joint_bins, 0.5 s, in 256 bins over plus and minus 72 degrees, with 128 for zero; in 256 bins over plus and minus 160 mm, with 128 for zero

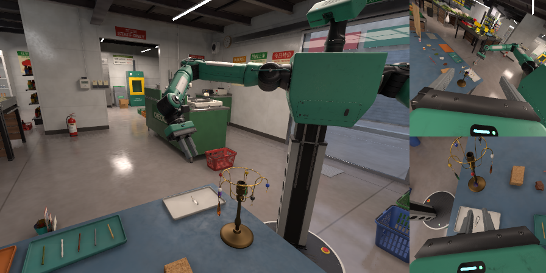R joints 25 96 -48 104 -51 51 -76, 465 -493 228, 25 55 -80, 91 -41 0, 22. L joints 58 25 -17 95 -69 88 -20, 592 110 564, -10 -96 -25, -97 3 25, 110. Torso joints 749. Camera 1097 -253 496, -92 -28 -28, -30 95 3

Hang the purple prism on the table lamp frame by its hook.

done
